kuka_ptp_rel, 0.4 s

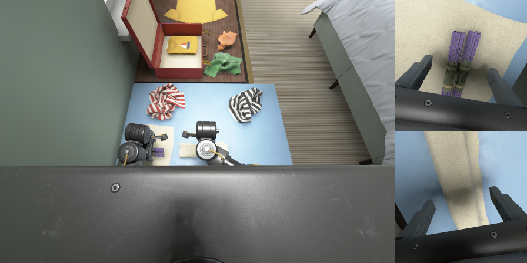R joints 10 -1 -57 89 59 -100 85, 360 -31 857, 0 1 -100, 100 6 0, 90. L joints -9 1 -8 107 -1 -97 96, 349 223 854, 1 0 -100, -100 4 -1, 90. Torso joints 945. Base. Head 0 66. Camera 110 0 1617, 41 0 -91, 0 -100 0

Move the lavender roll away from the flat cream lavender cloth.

R: PTP_REL {A1 -1.46, A2 -1.34, A3 2.42, A4 -1.89, A5 -0.61, A6 2.58, A7 -1.81}
L: PTP_REL {A1 0.01, A2 0.09, A3 -0.17, A4 -2.97, A5 0.18, A6 2.97, A7 0.01}
